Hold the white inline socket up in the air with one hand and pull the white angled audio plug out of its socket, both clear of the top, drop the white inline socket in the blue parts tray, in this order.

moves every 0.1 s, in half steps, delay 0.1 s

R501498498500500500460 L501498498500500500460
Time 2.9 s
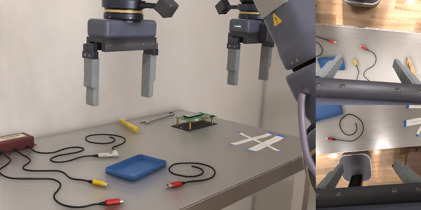C512 R551541496500600500569500572110e614457456 L487542439500600500431500427110e514461369

R493502499502502501460 L499500502501494496460
R479510504503504503460 L497502507503484490460
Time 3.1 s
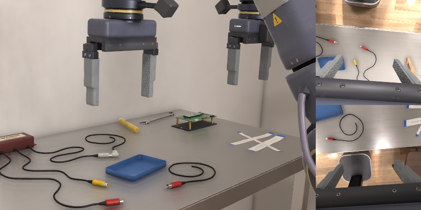C512 R551541496500600500569500572110e614457456 L487542439500600500431500427110e514461369

R464516509506508502460 L494502513505476484500
R452522512507512503460 L492502517508474481500
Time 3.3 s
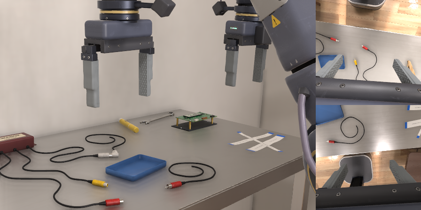C512 R549542497499600501570500571091e612458456 L487543440504600501435503424110e513462370

R443528513511514506460 L492504517506472479460
R433532516512514507460 L493502518506470479460
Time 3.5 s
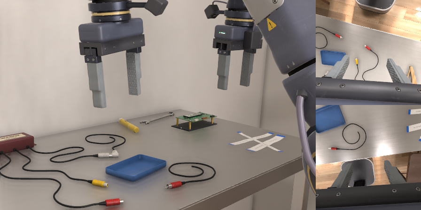C512 R543546498498600504574499567060e608459458 L486543442512599505446511417074e511463371

R426534518512516507473 L492502519508470478463
R422536520512518507500 L492502519509470479500
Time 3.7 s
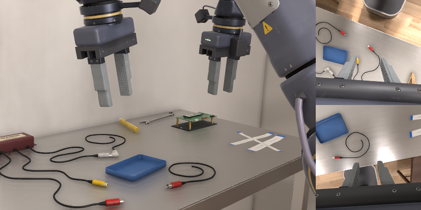C512 R537548500497600508577498564038e602461459 L485543444518598508454515413053e509465372

R424538521512518507500 L492502519509470479500
R425536519514516509500 L492500519506470479500
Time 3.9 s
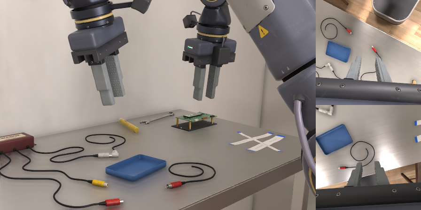C512 R526554503495599513582497557026e595464460 L484544447526596515469523408030e507466372

R428536519514516509500 L492500519506472479500
R428538519512518507500 L492502519506472479500
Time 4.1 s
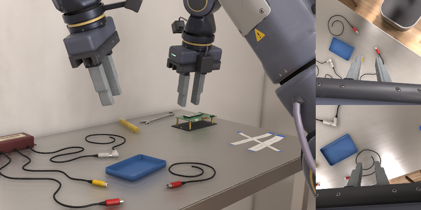C512 R518558505493598518585496552026e588467460 L483544449531593520481526406030e505468373

R428538519512518507500 L491502518508470481500
R428538519514516509500 L492500519509470479500
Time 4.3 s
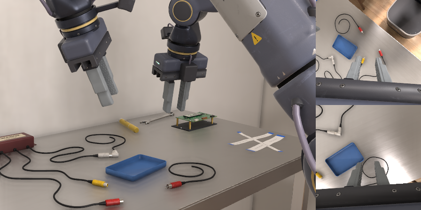C512 R511562507492597523589496546026e580471460 L481544451536590525493530405030e503470373

R428540519514516509500 L492500519508470478500
R428540519512516507500 L491500521506472479500
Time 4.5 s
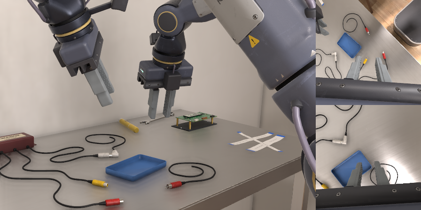C512 R503566509491596528591497540026e573476459 L480545453539586533506533406030e501471372

R430542520512518507500 L490500522506470479500
R434542518512516507500 L488500521508470481500
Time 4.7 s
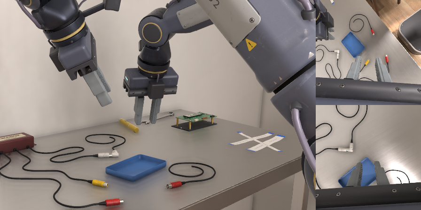C512 R495571512491594533594497534026e566483458 L479545456542582539519534408030e499472373

R443538516512514507500 L489500520508472481500
R453534513509512508500 L491500518506472479500
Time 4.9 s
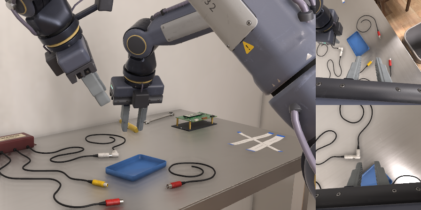C512 R488576514491592537596498529026e559491457 L478545458543578546531535412030e498474372

R463526511508510506500 L491500518506472479500
R475520508505508504500 L492498519507474482500
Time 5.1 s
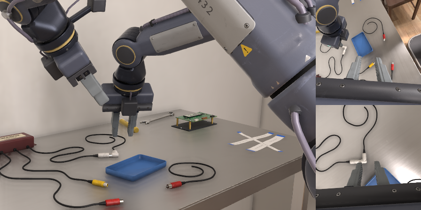C512 R482579515491591541597499524026e554497457 L476545460544573552543533416030e496475371

R486512504503504503500 L494498513504482488500
hold
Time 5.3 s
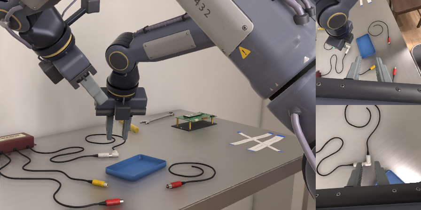C512 R480581516491590542598500522026e552502456 L475545462544569557553532421030e495476371

hold
L503498497502500501500
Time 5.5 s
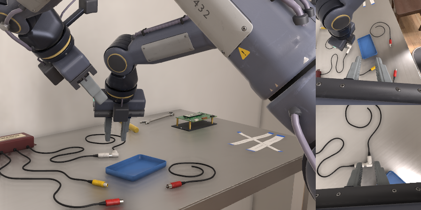C512 R479582516491590543598500521026e551504456 L475545463544568558554532422030e495476371

hold
hold
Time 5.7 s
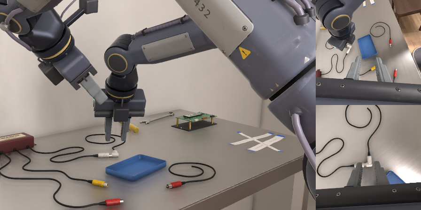C512 R479582516490590543598500522026e551504456 L475545462543568559554532422030e495476370

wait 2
R506498499 L504498501
hold
